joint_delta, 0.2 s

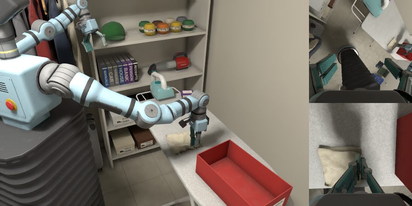R joints 26 56 51 48 -91 17, 333 -595 918, 0 0 -100, -75 -67 0, 1. L joints 100 -13 16 25 -114 15, 520 17 1236, -8 -34 -94, -12 -93 35, 120. Torso joints 428. Camera -481 -766 1624, 78 36 -52, 40 -92 -3

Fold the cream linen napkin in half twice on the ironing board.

R510495497489495494499 L500500499500500500500
